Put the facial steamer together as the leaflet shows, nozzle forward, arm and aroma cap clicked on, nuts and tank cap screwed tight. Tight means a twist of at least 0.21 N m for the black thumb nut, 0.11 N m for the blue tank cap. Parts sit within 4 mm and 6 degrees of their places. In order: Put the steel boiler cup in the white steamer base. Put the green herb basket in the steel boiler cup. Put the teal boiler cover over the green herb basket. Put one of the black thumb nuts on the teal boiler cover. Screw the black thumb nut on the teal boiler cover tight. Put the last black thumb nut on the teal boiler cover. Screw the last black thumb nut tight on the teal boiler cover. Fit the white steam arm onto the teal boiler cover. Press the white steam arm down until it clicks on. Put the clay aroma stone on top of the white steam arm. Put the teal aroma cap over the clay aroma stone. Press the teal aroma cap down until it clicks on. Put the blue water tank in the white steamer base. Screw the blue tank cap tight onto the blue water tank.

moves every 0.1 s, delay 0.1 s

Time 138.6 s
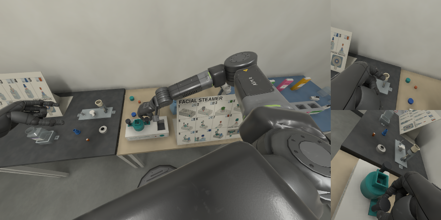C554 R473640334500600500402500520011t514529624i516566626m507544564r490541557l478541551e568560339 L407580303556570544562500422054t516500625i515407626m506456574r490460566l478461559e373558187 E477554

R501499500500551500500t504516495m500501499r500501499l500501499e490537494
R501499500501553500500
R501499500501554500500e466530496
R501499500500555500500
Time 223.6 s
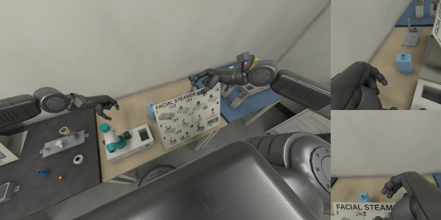C554 R536586344431571483476500597044t515517625i524576626m507576625r490540566l479539559e632558273 L437612326529595489467500405031t515485624i515422626m506456574r490459565l479461560e374541246 E477554

hold
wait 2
L499499499
hold
hold
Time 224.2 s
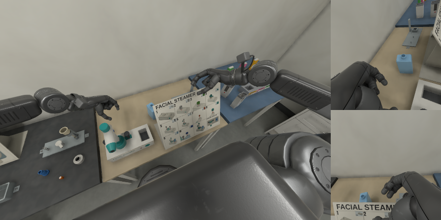C554 R536586344431571483476500597044t515517625i524576626m507576625r490540566l479539559e632558273 L437612325529595490468500405031t515485624i515422626m506456574r490460566l479461560e374541246 E477554

hold
B500500496
B500500483
B501501465
B501501448
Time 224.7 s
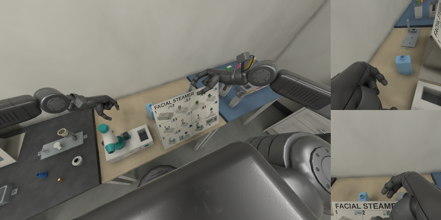C554 R536586344431571483476500597044t515517625i524576626m507576625r490540566l479539559e631558275 L437612325529595490468500405031t515485624i515422626m506456574r490460566l479461560e374541244 E477554

B501501438
B501501433
B501502435
B501501443
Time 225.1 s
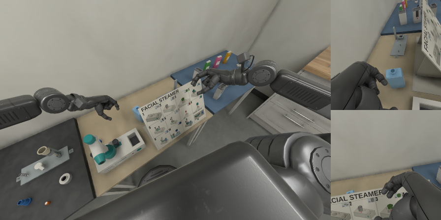C554 R536586344431571483476500597044t515517625i524576626m507576625r490540566l479539559e631558277 L437612325529595490468500405031t515485624i515422626m506456574r490460566l479461560e374541243 E477554

B501501457
B501500474
hold
hold
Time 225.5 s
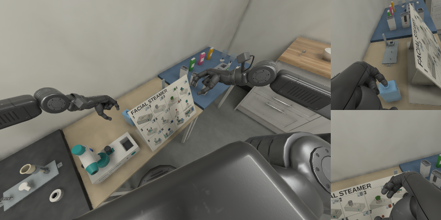C554 R536586344431571483476500597044t515517625i524576626m507576625r490540566l479539559e632558273 L437612325529595490468500405031t515485624i515422626m506456574r490460566l479461560e374541246 E477554

L499499500
hold
hold
hold
L499508511499499496500
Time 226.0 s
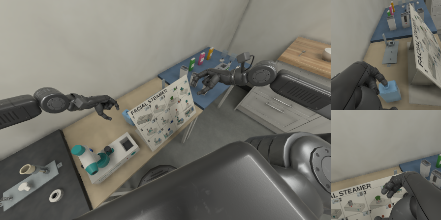C554 R536586344431571483476500597044t515517625i524576626m507576625r490540566l479539559e632558274 L437612326529595490468500405031t515485624i515422626m506456574r490460566l479461560e374541246 E477554

L498518523497499492500
L497528533496499488500
L497530537496498487500
L497531537496498486500
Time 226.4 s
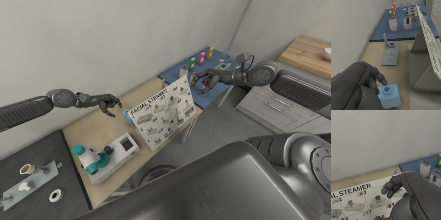C554 R536586344431571483476500597044t515517625i524576626m507576625r490540566l479539559e632558273 L436622337543589486469500405031t515485624i515422626m506456574r490460566l479461560e377556254 E477554

L497528534496498487500
L498523526497498490500
L498516519499499493500
L499508509
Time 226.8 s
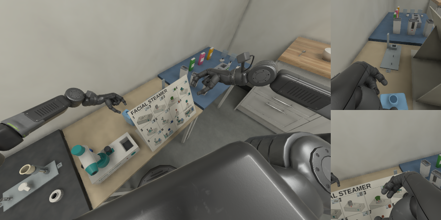C554 R536586344431571483476500597044t515517625i524576626m507576625r490540566l479539559e632558273 L436630348555581483471500404031t515485624i515422626m506456574r490460566l479461560e384569260 E477554

L499502503500499499500
hold
hold
hold
L503509495t500495500i500505500e500502499
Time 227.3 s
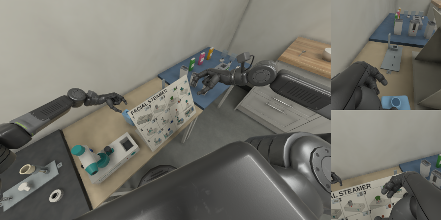C554 R536586344431571483476500597044t515517625i524576626m507576625r490540566l479539559e631558273 L436632350557580483472500404031t515485624i515422626m506456574r490460566l479461560e386572262 E477554

L507519490e500507497
L510524490t500495500i500505500e502511498
L509521494t500496500i500505500
L505512497t500496500i500505500
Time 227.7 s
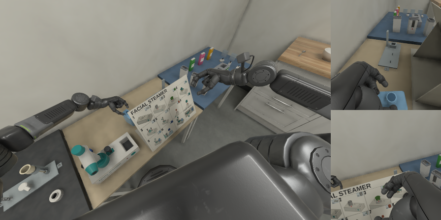C554 R536586344431571483476500597044t515517625i524576626m507576625r490540566l479539559e631558273 L439638347557580483472500404024t515480624i515426626m506456574r490460566l479461560e386574261 E477554

L501504499t500496500i500505500
Lt500496500i500505500
Lt500496500i500505500
Lt500496500i500506500
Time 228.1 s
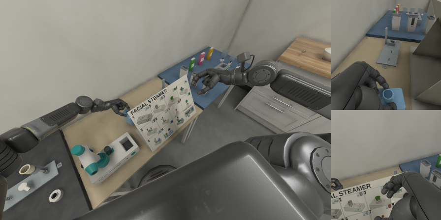C554 R536586344431571483476500597044t515517625i524576626m507576625r490540566l479539559e631558273 L440641347557580483472500404016t515476624i516432626m506456574r490460566l479461560e387576262 E477554

Lt499496500i499500500
Lt500499500i500502500
Lt500491498i501511497m500500499r500499499l500500499
Lt501482494i503521492m500500497r500500497l501500497
Lt502475491i504526489
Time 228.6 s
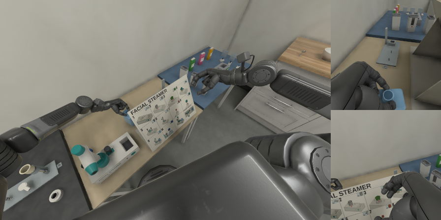C554 R536586344431571483476500597044t515517625i524576626m507576625r490540566l479539559e631558273 L440641347557580483472500404011t515472624i515437626m506456573r490460565l478461559e387576262 E477554

Lt501482495i503517494m500500497r500500497l501499497
Lt501489497i501510497m500500497r500500497l501500497
Lm500500497r500500497l500500498
L499492498i501510497m500500497r500500497l500500498
